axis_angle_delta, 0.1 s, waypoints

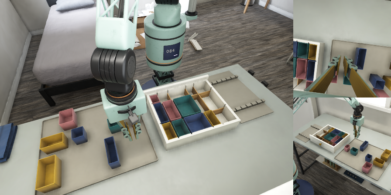R 718 -439 134, 0 1 -100, -1 -100 -1, 13. Camera 1055 -462 713, -64 18 -75, 32 95 -5

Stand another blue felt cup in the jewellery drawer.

position: -0.2 -7.8 -1.2; rotation: -0.69 -0.01 -0.72 1.8
